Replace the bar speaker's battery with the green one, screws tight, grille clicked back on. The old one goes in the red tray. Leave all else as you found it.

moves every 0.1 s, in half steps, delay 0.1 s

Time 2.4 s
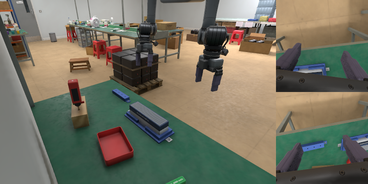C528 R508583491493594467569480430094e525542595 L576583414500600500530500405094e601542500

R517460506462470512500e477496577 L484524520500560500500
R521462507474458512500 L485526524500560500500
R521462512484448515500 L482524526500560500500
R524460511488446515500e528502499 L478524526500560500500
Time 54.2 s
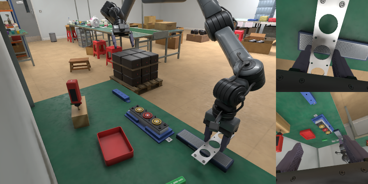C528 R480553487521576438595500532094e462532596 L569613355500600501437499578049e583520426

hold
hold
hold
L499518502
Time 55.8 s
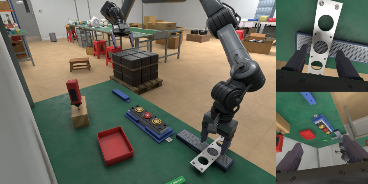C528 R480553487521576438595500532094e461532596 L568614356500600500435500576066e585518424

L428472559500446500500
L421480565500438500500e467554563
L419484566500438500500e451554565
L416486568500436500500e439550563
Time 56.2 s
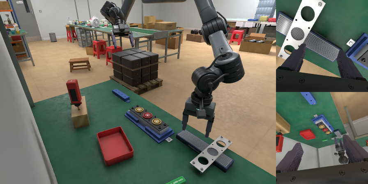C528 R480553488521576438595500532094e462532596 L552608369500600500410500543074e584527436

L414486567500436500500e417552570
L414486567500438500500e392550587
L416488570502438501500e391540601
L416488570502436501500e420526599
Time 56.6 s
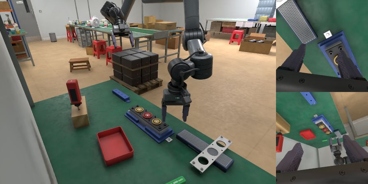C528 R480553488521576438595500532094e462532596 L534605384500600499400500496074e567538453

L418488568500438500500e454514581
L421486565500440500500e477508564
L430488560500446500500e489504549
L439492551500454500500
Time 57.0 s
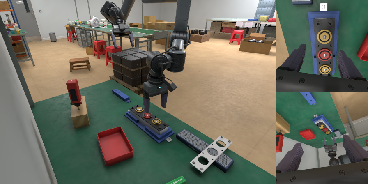C528 R480553488521576438595500532094e462532596 L516602399500600500413500451074e555542471

L466494528500474500500
L491498507
hold
hold
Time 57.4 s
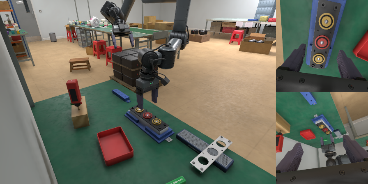C528 R480553488521576438595500532094e462532596 L510601404500600500422500437074e554542476

L498524499
L498548499
L503554499
L502550501
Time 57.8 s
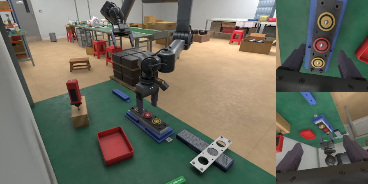C528 R480553488521576438595500532094e462532596 L510606404500600500422500437074e559542473

L499546502
L500538500
L501522498
L500506500
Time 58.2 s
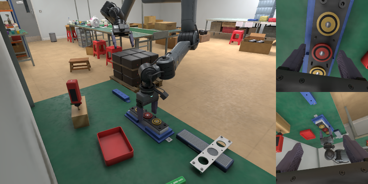C528 R480553488521576438595500532094e462532596 L510617404500600500422500437074e565541466

hold
L499500502500500500460
L500500500500500500460
L500500500500500500460
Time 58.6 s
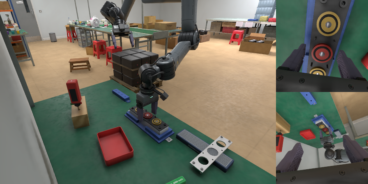C528 R480553488521576438595500532094e462532596 L510617405500600500422500437074e566541466

hold
L500500500500500500460
L500500500500500500490
L500498500500500500490
L500494500500500500490
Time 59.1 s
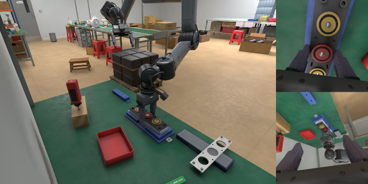C528 R480553488521576438595500532094e462532596 L510617404500600500422500437057e566541466

L501488498
L499486497
L498488499
L500492500
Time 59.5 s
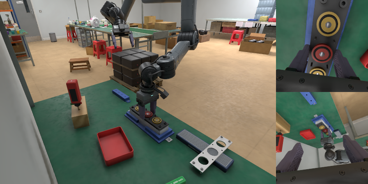C528 R480553488521576438595500532094e462532596 L510615404500600500422500437057e565542467

L500496500
hold
hold
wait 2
L503476497500502500500
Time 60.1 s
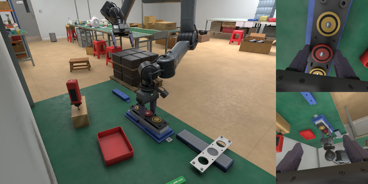C528 R480553488521576438595500532094e462532596 L510615404500600500422500437057e564542468

L509456493500508500500
L529468479500530500500
L553494464501552498500
L566502453501560498500
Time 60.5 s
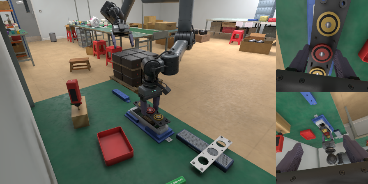C528 R479553488521576438595500532094e462532596 L512609402499600500416499446057e561542470

L566502453500562500500
L563504455500562500500e537488451
L565506455500560500500e536486458
L565504455500562500500e544482454
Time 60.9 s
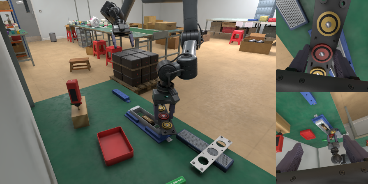C528 R480553488521576438595500532094e462532596 L529610391500600500400500497057e567540459

L563504455500562500500e555474447
L565504455500562500500e558468444
L563502455500562500500e557466448
L563504455500562500500e558458444
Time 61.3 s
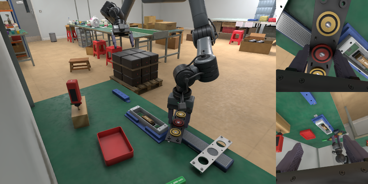C528 R480553488521576438595500532094e462532596 L543611381500600500410500544057e578535448

L560506456500558500500
L548514466499546502500
L531522479500530500500
L513516492500514500500
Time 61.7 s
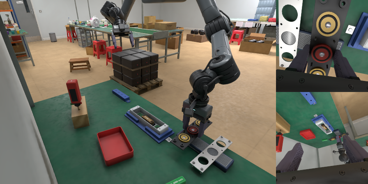C528 R480553487521576438595500532094e462532596 L555614372500600500434500575057e589526437

L503502497500504500500
hold
hold
L500518500
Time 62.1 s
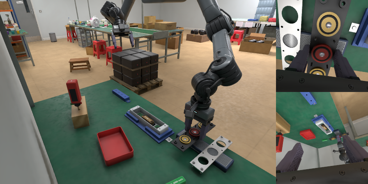C528 R480553488521576438595500532094e462532596 L556615371500600500437500578057e589525436

L500534500
L500532500
L499522497497500501517
hold
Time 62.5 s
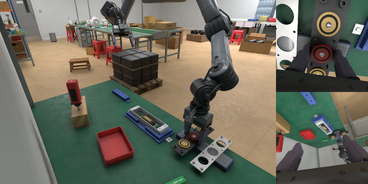C528 R480553488521576438595500532094e462532596 L556621372500600500437500578057e588525435

L500502500500500500500
hold
hold
hold
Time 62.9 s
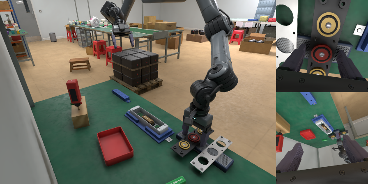C528 R480553488521576438595500532094e462532596 L556622371500600500437500578074e588525435

hold
hold
L495470502500500500460e504504508
L484440509500498500460e506506513
L460436522500486500460e491516520
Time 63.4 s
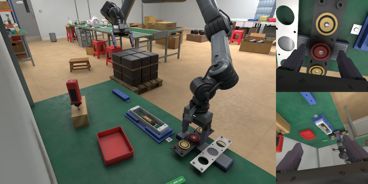C528 R480553488521576438595500532094e462532596 L555617372500600500437500578073e588525436

L437446535500472500460
L428458540500470500500
L432462535500474500500e479504494
L433462533500476500500e519462447
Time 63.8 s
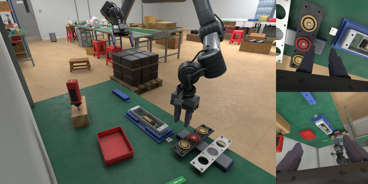C528 R479553488521576439595500532094e462532596 L542606379500600499424500565034e584530441

L428460536502472501500e534434417
L422460546502468501500e516432414
L418458551503468499500e492438421
L418458551504468501500e471442426
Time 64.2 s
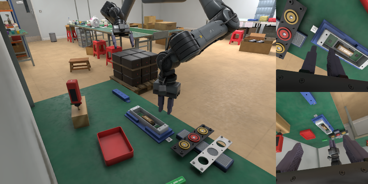C528 R480553488521576438595500532094e462532596 L525597388500600499411501547027e588519427

L419456548502468501500e459444432
L419456548502468501500e446446436
L417456547502466501500e435446443
L420456546502466501500e426448450
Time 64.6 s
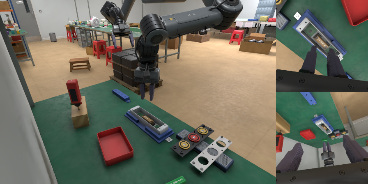C528 R480553488521576438595500532094e462532596 L509588398500600499404500527027e579507412

L420456546502468501500e420448456
L420456546502468501500e415452465
L418456545500468500500e409452474
L417458547501468498500e407452481
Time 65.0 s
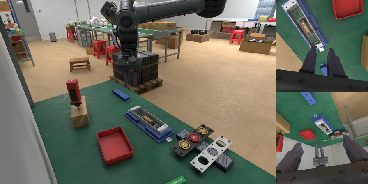C528 R480553488521576438595500532094e462532596 L489577410500600500400500499027e562496403

L417456547500468500500e406454490
L421456542500468500500e411456498
L429462538502472501500e418460504
L444470531502478501500e436468507
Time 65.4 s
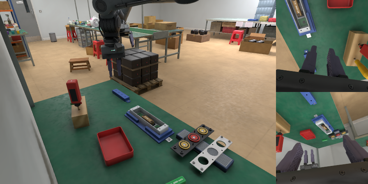C528 R480553488521576438595500532094e462532596 L471568420500600500403500475027e541486400

L473486516
L494496504500498500500
hold
hold
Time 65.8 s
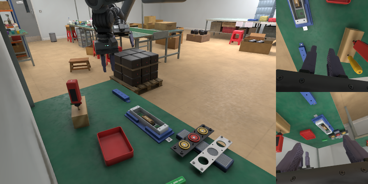C528 R480553488521576438595500532094e462532596 L466565423500600500405500468027e533482401

B500500503
B500500513
B500500529
B500500545
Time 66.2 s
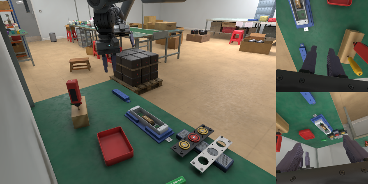C528 R481553486523576439594500535094e461532595 L469565421500600500406500465027e535482401

B500500558
B500500564
B500500565
B500500560
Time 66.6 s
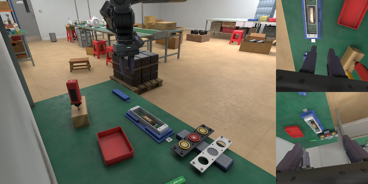C528 R491553476533576444586500551094e452532581 L491565410500600500414500449027e558482403

B500500551
B500500538
B500500521
hold
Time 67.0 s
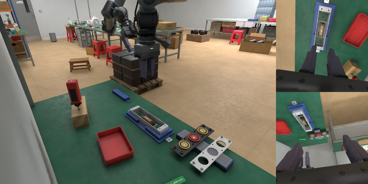C528 R500553470541576449578500563094e446532567 L510565404500600500422500437027e579482407

hold
B500500500
R500506500e500506500 L500506500e500506500
R500518500e500518500 L500518500e500518500
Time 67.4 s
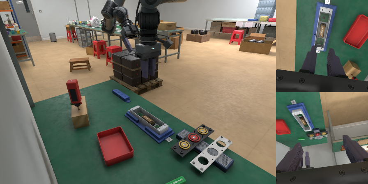C528 R500553470541576450578500563094e446532566 L510565404500600500422500437027e581482408

R500530500e500530500 L500530500e502530501
R500540500e501538503 L502540501e502538501
R500550500e504542508 L500550500e502544501
R500550500e502542505 L500550500e499544502
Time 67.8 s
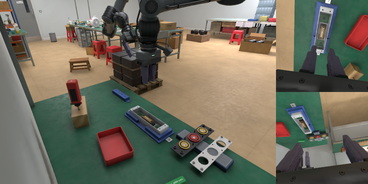C528 R501559470541576450578500563094e446538566 L510571404500600500422500437027e581488408

R500542500e501540503 L500542500e500542500
R500536500e501538498 L499534497e502538501
R500536500e501540498 L500536500e501538498
R500538500e499540497 L500538500e501538498
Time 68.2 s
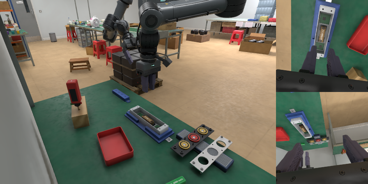C528 R501569470541576450578500563094e447547567 L510581404500600500422500437027e581497408

R500544500e499540502 L500542500e500540500
R500542500e499540502 L500542500e500540500
R500538500e501540498 L500540500e500540500
R500538500e499540497 L500538500e500540500
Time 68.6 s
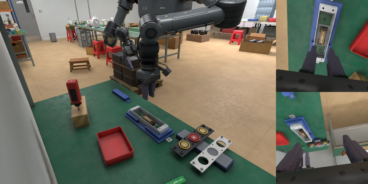C528 R501579470541576450578500563094e447556567 L510591404500600500422500437027e581506408

R500540500e500540500 L500540500e500542500
R500540500e500540500 L500538500e500540500
R500534500e498538495 L500534500e501536498
R500524500e495534490 L500524500e503530499
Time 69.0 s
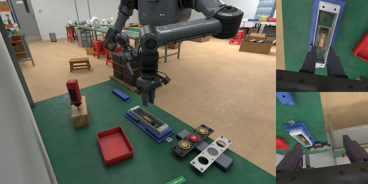C528 R501588470541576450578500563094e447566567 L510600404500600500422500437027e581515408

Re496518492 Le503518499
L500502500
hold
hold
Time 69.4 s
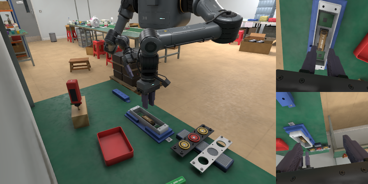C528 R501590470541576450578500563094e446570565 L510602404500600500422500437027e581519408

hold
R496508471499500497460e485490488 L498524499e496500501
R489516441495500496460e483488475 L497548501e489500500
R482520421493500495460 L496556501e485498499
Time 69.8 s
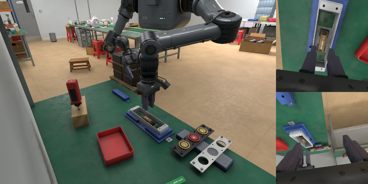C528 R500592466542575449578499563094e445569564 L510606405500600500422500437027e580519408

R485520412492500493500 L497554501e485504501
R484520407491500495500 L501544498e490510503
R484522407491502495464 L501536498
R486522408492502493500 L498530499
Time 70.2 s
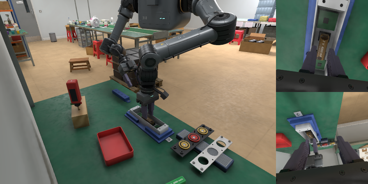C528 R496596446545570445577499563061e446568555 L510617405500600500422500437027e577520408

R491524407492500493500 L500528500
R503526410491500495500 L500518500
R518528415
R526528433
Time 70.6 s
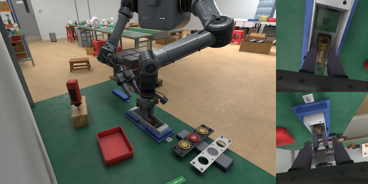C528 R495602426549565441577499563047e450567542 L509622404500600500422500437027e576523409

R528524451
R529528461498502499500
R529534466 L499500502
R522534474
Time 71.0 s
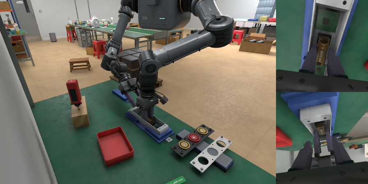C528 R502609415549564441578499563047e456565532 L509622404500600500422500437027e576523409

R515530482
R507528492
R501526498
R499516502
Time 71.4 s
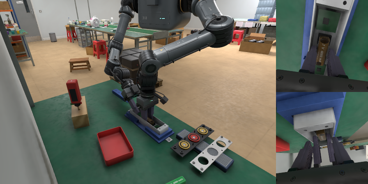C528 R504615412548564440578500563047e460564528 L510622405500600500422500437027e576523409

L500500500500500500473
hold
hold
hold
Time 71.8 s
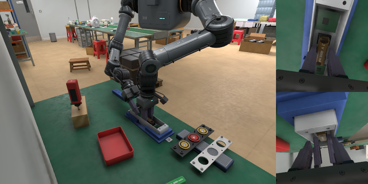C528 R504615411548563439578500563047e460564528 L509622404500600500422500437027e576523409

hold
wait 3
L500494500
L500488500
L500482500
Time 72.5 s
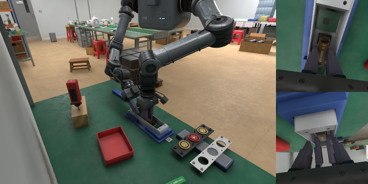C528 R504615411548563439578501563047e460564528 L510622404500600500422500437021e576523409

L500476500
L500458500e505474491
R500508506504500501540 L503444499500498500500e507458487
R492494516504500501540 L516446480500488500500e513454488
